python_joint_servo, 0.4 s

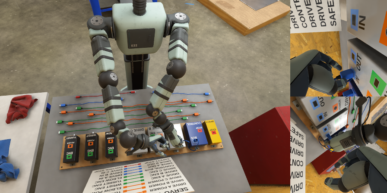R joints 81 -2 47 14 -32 -59 -158, 688 54 1041, 68 66 -31, -73 58 -36, 16, tips 13 19 105, 13 59 106, 5 37 62, -8 34 56. L joints 90 -11 37 52 69 23 -33, 628 170 918, 5 73 -68, -100 3 -3, 8, tips 8 -29 102, 12 -63 105, 6 -37 54, -8 -36 48. Torso joints 818. Base. Camera 795 -89 1778, -48 10 -87, 13 99 4
right.servo_j([1.419, -0.040, 0.813, 0.246, -0.565, -1.028, -2.764])
right.gripper.move(0.016)
right.move_thumb(0.013, 0.019, 0.105)
right.move_index(0.013, 0.059, 0.106)
right.move_middle(0.005, 0.037, 0.062)
right.move_ring(-0.008, 0.034, 0.056)
left.servo_j([1.574, -0.197, 0.638, 0.904, 1.201, 0.405, -0.579])
left.gripper.move(0.008)
left.move_thumb(0.008, -0.029, 0.102)
left.move_index(0.012, -0.063, 0.105)
left.move_middle(0.006, -0.037, 0.054)
left.move_ring(-0.008, -0.036, 0.048)
torso.move(0.818)
base.move(0.000, 0.000, 0.000)

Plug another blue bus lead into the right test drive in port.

right.servo_j([1.419, -0.040, 0.812, 0.246, -0.566, -1.027, -2.764])
left.servo_j([1.577, -0.197, 0.639, 0.905, 1.201, 0.404, -0.580])
left.gripper.move(0.020)
left.move_thumb(0.013, -0.016, 0.104)
left.move_index(0.013, -0.062, 0.105)
left.move_middle(0.006, -0.036, 0.061)
left.move_ring(-0.008, -0.034, 0.055)
